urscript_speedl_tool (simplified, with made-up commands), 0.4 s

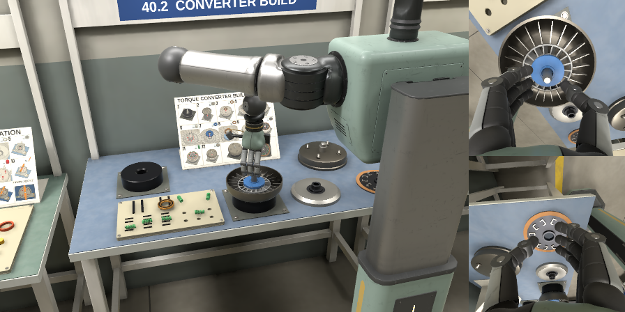R 628 704 1379, -13 99 -6, 23 -3 -97, 27, tips 0 -23 145, 23 22 146, 0 21 146, -23 22 146. L 52 700 1241, -1 100 0, 29 1 96, 46, tips 0 33 145, 23 -31 147, 0 -31 147, -23 -31 147. Base. Camera 827, -1 47 88, 100 2 0

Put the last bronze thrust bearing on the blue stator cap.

right: speedl(in_tool([0.000, 0.000, 0.000, 0.00, 0.00, 0.00]), a=5)
right: rq_move(200)
right: set_thumb([0.000, 0.000, 0.000])
right: set_index([0.000, 0.000, 0.000])
right: set_middle([0.000, 0.000, 0.000])
right: set_ring([0.000, 0.000, 0.000])
left: speedl(in_tool([0.000, 0.000, 0.000, 0.00, 0.00, 0.00]), a=5)
left: rq_move(0)
left: set_thumb([0.000, 0.095, -0.001])
left: set_index([0.000, -0.161, -0.041])
left: set_middle([0.000, -0.097, -0.002])
left: set_ring([0.000, -0.153, -0.037])
set_base([0.000, 0.000, 0.000])
